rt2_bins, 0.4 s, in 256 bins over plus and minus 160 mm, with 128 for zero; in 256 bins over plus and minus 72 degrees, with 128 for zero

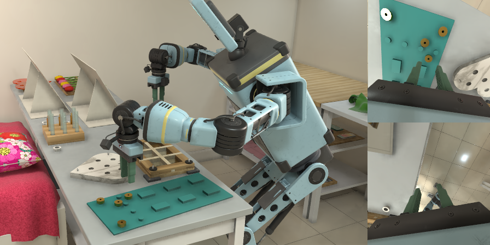R 386 -374 107, -1 0 -100, -71 -71 1, 40. L 598 352 86, 0 0 -100, 39 -92 0, 36. Base. Camera 708 1622 727, -21 -92 -34, -98 21 3

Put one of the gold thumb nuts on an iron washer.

0 128 128 128 128 128 128 163 128 128 122 128 128 128 172 128 128 128
